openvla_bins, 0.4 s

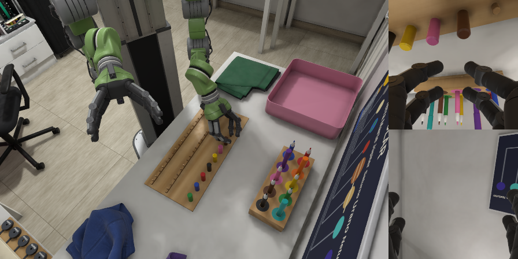R -152 -13 587, 34 85 -41, 93 -26 24, 126, tips 18 -74 147, 18 74 147, -18 74 147, -18 -74 147. L 127 24 940, 44 83 35, 76 -55 35, 25, tips 19 21 146, 18 -20 147, -18 -20 146, -18 20 147. Base. Camera 1634, -7 -60 -80

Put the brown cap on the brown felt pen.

128 128 128 128 128 128 255 128 128 128 128 128 128 128 128 128 128 128 128 117 117 154 128 128 128 50 128 128 128 128 128 128 128 128 128 128 128 128 128 128 128
